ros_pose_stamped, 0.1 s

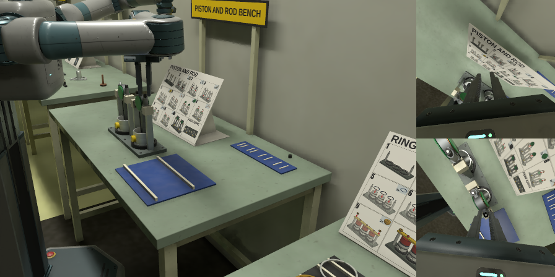R 418 80 242, 0 0 -100, 99 -17 0, 21. L 499 384 326, 0 -1 -100, 96 -29 0, 26. Base. Camera 515 -1264 604, 10 92 -38, 99 -10 1
right_pose: {position: {x: 0.4181, y: 0.0795, z: 0.2423}, orientation: {x: 0.764, y: 0.645, z: -0.002, w: 0.000}}
right_gripper: {position: 0.0212}
left_pose: {position: {x: 0.4993, y: 0.3838, z: 0.3260}, orientation: {x: 0.802, y: 0.597, z: -0.002, w: 0.003}}
left_gripper: {position: 0.0260}
base: {forward: 0.0000, left: 0.0000, turn_left: 0.000}

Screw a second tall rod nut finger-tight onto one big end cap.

right_pose: {position: {x: 0.4181, y: 0.0794, z: 0.2424}, orientation: {x: 0.764, y: 0.645, z: -0.001, w: 0.000}}
right_gripper: {position: 0.0002}
left_pose: {position: {x: 0.4993, y: 0.3839, z: 0.3260}, orientation: {x: 0.803, y: 0.596, z: -0.002, w: 0.003}}
